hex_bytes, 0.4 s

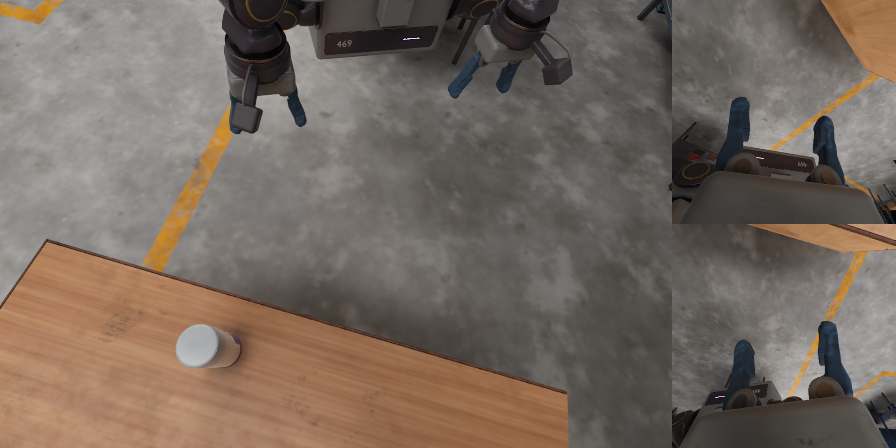R -62 357 308, 0 100 0, -98 0 -22, 72. L 265 370 412, 0 100 0, -98 0 -22, 72. Base. Camera 742, 8 91 40, 100 -9 0

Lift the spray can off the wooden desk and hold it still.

8E68DB9E06D885A75B0008C78CF8B58528DF965000800800800
